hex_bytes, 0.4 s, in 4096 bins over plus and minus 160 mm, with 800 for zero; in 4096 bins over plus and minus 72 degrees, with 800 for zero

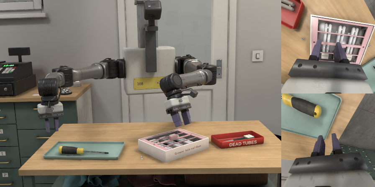R -380 396 1322, 0 100 0, -92 0 -40, 23. L 162 392 1329, 24 90 -36, -84 1 -54, 38. Base. Camera 496, -1 19 98, 100 3 0

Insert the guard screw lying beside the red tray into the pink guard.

800800800800800800C2076F4ED8097E0662854BC2800800800
